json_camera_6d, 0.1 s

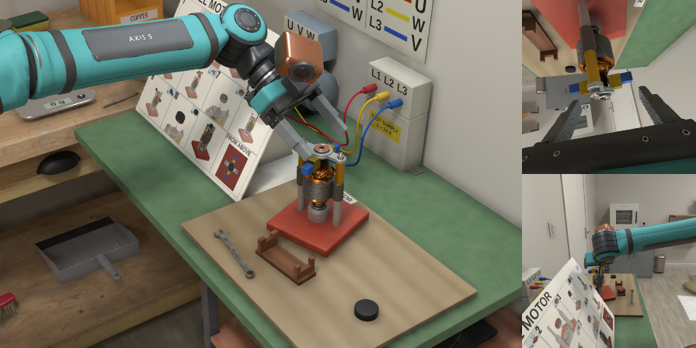R 100 -56 1268, 64 77 -8, 62 -44 65, 88. Camera 853, 0 -83 -56
{"arm": {"position": [0.100, -0.056, 1.268], "rotation": [-0.464, 0.463, 0.755, 0.617, -0.442, 0.651], "gripper": 0.088}}

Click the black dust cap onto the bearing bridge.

{"arm": {"position": [0.101, -0.069, 1.257], "rotation": [-0.471, 0.468, 0.747, 0.603, -0.447, 0.660], "gripper": 0.088}}
